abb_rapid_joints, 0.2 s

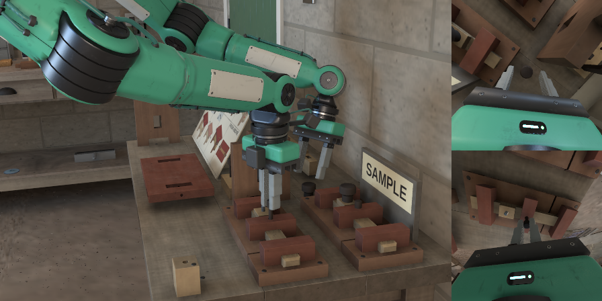R joints 53 4 -85 62 -124 75 13, 586 43 94, 0 0 -100, 74 -67 0, 13. L joints 43 23 -44 43 62 -83 -123, 646 294 68, -20 -26 -94, -78 63 0, 56. Torso joints 871. Base. Camera 698 -900 495, -19 93 -30, 98 19 -4
T_ROB_R: MoveAbsJ [52.9,4.1,-84.5,61.5,-124.3,74.7,12.6], vmax, fine, tool0;
T_ROB_R: g_MoveTo 12.6;
T_ROB_L: MoveAbsJ [43.1,22.8,-44.2,43.4,61.9,-82.8,-122.6], vmax, fine, tool0;
T_ROB_L: g_MoveTo 56.4;
Set_torso [871.2];
Set_base [0.0,0.0,0.0];

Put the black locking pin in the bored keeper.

T_ROB_R: MoveAbsJ [52.6,3.6,-84.7,60.3,-124.4,74.1,12.1], vmax, fine, tool0;
T_ROB_R: g_MoveTo 0.0;
